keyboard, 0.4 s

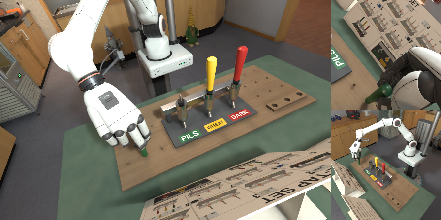R -147 395 288, 0 100 0, 67 0 -74, 19, tips 21 45 176, 35 86 178, 9 85 178, -14 58 82, -30 58 74. Base. Camera 518, -10 70 71, 99 14 0

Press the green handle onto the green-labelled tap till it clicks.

> d36 r55 w28 x15 thumb 1 5 -2 index -1 -3 -1 middle 0 -2 -1 ring 0 3 -3 little -1 0 -1
